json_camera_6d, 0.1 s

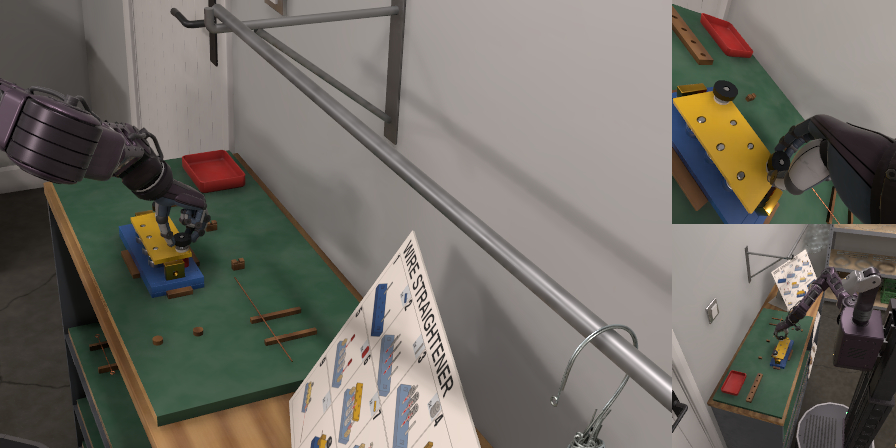R -242 20 1530, -4 88 47, 77 -27 58, 21, tips 13 22 104, 20 56 105, 5 57 105, -8 36 47, -19 35 43. Base. Camera 841, 3 -88 -47
{"arm": {"position": [-0.242, 0.020, 1.530], "rotation": [-0.637, -0.383, 0.669, 0.770, -0.273, 0.577], "gripper": 0.021, "thumb": [0.013, 0.022, 0.104], "index": [0.020, 0.056, 0.105], "middle": [0.005, 0.057, 0.105], "ring": [-0.008, 0.036, 0.047], "little": [-0.019, 0.035, 0.043]}, "base": [0.000, 0.000, 0.000]}

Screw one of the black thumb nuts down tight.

{"arm": {"position": [-0.240, 0.021, 1.529], "rotation": [-0.206, -0.467, 0.860, 0.978, -0.066, 0.198], "gripper": 0.007, "thumb": [0.015, 0.037, 0.100], "index": [0.019, 0.049, 0.103], "middle": [0.005, 0.049, 0.102], "ring": [-0.008, 0.036, 0.046], "little": [-0.018, 0.035, 0.043]}, "base": [0.000, 0.000, 0.000]}
